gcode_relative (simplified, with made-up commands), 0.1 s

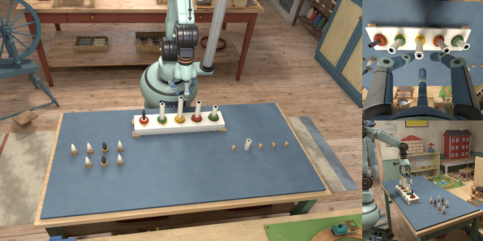R 306 -6 204, 1 3 -100, 49 87 3, 38, tips 0 -27 146, 23 14 146, -24 14 147. Base. Camera 1191 -202 913, -71 16 -69, 16 99 6

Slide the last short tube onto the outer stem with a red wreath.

G91 G1 X12.3 Y20.4 Z-1.0 A0.0 B0.0 C0.0 S38.6
